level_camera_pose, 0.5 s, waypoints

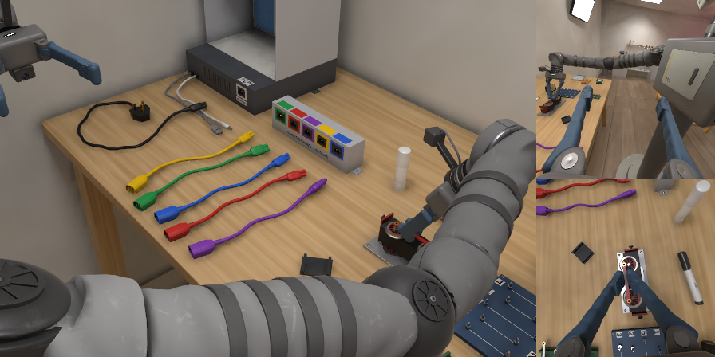R 238 670 748, -33 87 38, 76 0 66, 4. L -316 403 755, 61 7 -79, -79 2 -61, 124. Camera 756, 0 60 80, 100 1 0
R559668437467587538576500566004 L421601439561507421421502439124

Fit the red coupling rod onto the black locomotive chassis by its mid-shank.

R559669437467587538576500565000
